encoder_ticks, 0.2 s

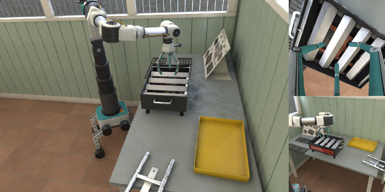R joints 59 88 -68 96 -92 80 -53, 408 -508 199, 0 1 -100, -49 -87 -1, 92, tips 0 -52 199, 45 26 199, -45 26 199. Torso joints 456. Base. Camera -57 -1720 908, 19 80 -57, 96 -28 -9
2719,3050,1270,3143,1000,2961,1448,92,0,-52,199,45,26,199,-45,26,199,456,0,0,2048

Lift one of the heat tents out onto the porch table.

2706,3052,1262,3138,998,2942,1440,92,0,-53,199,46,26,199,-45,27,199,456,0,0,2048
